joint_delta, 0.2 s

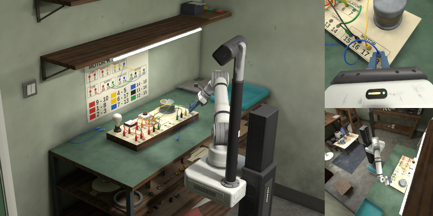R joints 54 63 58 44 68 -113, 586 -489 74, 51 39 -77, 62 -79 0, 12. Torso joints 522. Base. Camera -1007 1899 1337, 56 -73 -40, -79 -61 1

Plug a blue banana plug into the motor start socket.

R499501502499496499489 B500500500
